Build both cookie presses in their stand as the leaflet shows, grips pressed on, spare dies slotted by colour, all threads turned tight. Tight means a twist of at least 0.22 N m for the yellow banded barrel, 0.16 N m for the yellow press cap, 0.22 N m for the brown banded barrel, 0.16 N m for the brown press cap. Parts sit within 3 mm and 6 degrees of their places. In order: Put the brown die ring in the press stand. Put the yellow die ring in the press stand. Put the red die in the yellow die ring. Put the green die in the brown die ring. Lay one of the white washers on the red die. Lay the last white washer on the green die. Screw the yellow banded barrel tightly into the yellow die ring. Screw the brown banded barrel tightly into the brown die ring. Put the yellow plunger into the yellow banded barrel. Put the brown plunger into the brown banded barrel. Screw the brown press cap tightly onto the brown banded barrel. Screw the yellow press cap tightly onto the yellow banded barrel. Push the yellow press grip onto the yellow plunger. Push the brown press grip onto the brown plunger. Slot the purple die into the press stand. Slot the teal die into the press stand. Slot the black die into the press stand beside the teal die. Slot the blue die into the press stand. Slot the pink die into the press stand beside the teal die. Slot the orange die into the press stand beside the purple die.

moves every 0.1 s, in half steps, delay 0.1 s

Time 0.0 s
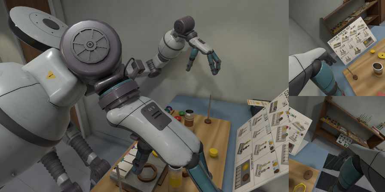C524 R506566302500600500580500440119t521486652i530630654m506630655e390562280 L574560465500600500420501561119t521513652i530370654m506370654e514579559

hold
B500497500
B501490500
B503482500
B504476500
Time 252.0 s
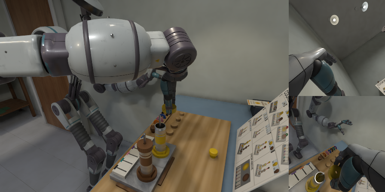C524 R519571390502600501514499599045t521524653i534589654m509589654e412512340 L538574520586501450503600508119t521514652i530370654m506370654e398623606

R464494501498458504500e510500502
R466502501498460504500e512504502
R478516501500472504500e512504502
R488528502500484502500
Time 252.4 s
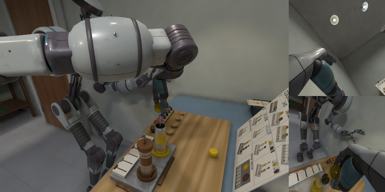C524 R512570390501600500486500599045t521524653i534589654m509589654e413513340 L538574520586501450503600508119t521514652i530370654m506370654e398623606

R494524500500492502500
hold
hold
hold
R500514496498500500500
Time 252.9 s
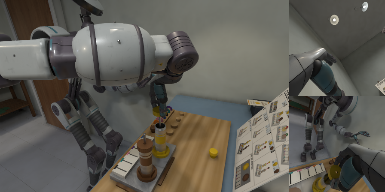C524 R511574390500600500481500598045t521524653i534589654m509589654e414514340 L538574520586501450503600508119t521514652i530370654m506370654e398623606

R502526492
R502524494498500500500
R502512498
R500512500
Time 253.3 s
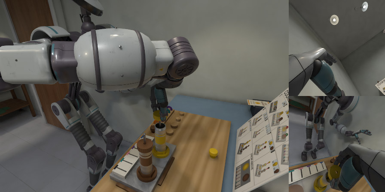C524 R512578389501600499481501598045t521524653i534589654m509589654e415516340 L538574520586501450503600508119t521514652i530370654m506370654e398623606

R498516500
R498512500
hold
hold
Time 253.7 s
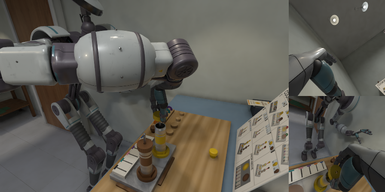C524 R511579389501600499481501598045t521523653i534589654m509589654e415516340 L538574520586501450503600508119t521514652i530370654m506370654e398623606

hold
R500498498e498494500
R500484498e496488500
R500472500e500482502
R500464502
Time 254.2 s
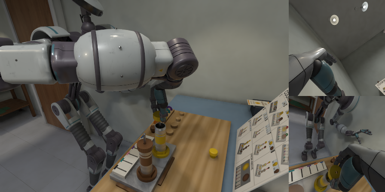C524 R511578389500600499481501598045t521524653i534589654m509589654e414515340 L538574520586501450503600508119t521514652i530370654m506370654e398623606

Rt503517497
R500500500
hold
hold
